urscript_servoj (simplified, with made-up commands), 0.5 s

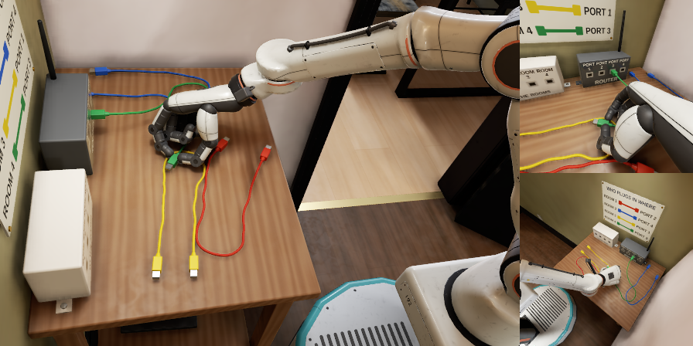R joints 51 30 99 -103 -41 137, 606 -394 1, 31 41 -86, 78 -62 -2, 0, tips 25 51 154, 26 82 156, 9 62 95, -14 58 84, -30 58 76. Torso joints 374. Base. Camera 673 212 717, -25 -60 -76, -96 21 16
servoj([0.8877, 0.5320, 1.7281, -1.7936, -0.7078, 2.3876])
rq_move(255)
set_thumb([0.025, 0.051, 0.154])
set_index([0.026, 0.082, 0.156])
set_middle([0.009, 0.062, 0.095])
set_ring([-0.014, 0.058, 0.084])
set_little([-0.030, 0.058, 0.076])
set_torso([0.374])
set_base([0.000, 0.000, 0.0000])

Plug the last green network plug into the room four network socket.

servoj([0.8657, 0.4779, 1.7897, -1.7595, -0.6220, 2.3797])
rq_move(254)
set_thumb([0.026, 0.066, 0.147])
set_index([0.029, 0.066, 0.148])
set_middle([0.009, 0.063, 0.090])
set_ring([-0.015, 0.059, 0.080])
set_little([-0.030, 0.059, 0.073])
set_base([0.000, 0.000, 0.0005])
